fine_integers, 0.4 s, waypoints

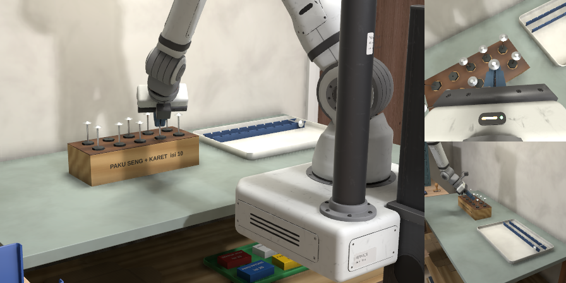R 584 95 119, 64 -31 -71, -44 -90 0, 2. Base. Camera -813 948 506, 78 -56 -26, -58 -81 0
58382,9519,11861,26810,-6220,11111,225,0,0,0

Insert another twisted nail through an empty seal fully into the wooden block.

58429,9545,11637,26748,-6215,11238,0,15,0,0
